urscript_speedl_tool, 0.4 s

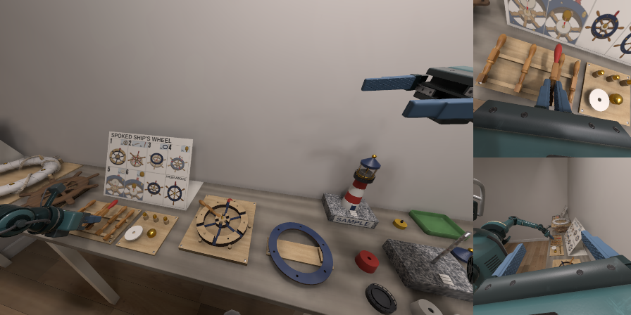R 238 40 260, -98 7 17, 16 -13 98, 110. L -492 460 361, 9 78 62, 99 0 -14, 10. Base. Camera 526, 0 51 86, 100 0 0

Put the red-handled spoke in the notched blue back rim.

speedl(in_tool([0.000, 0.000, 0.000, 0.00, 0.00, 0.00]), a=5) # right
rq_move(0) # right
speedl(in_tool([0.028, 0.219, -0.014, -0.02, -0.02, 0.03]), a=5) # left
rq_move(255) # left
set_base([0.000, 0.000, 0.000])
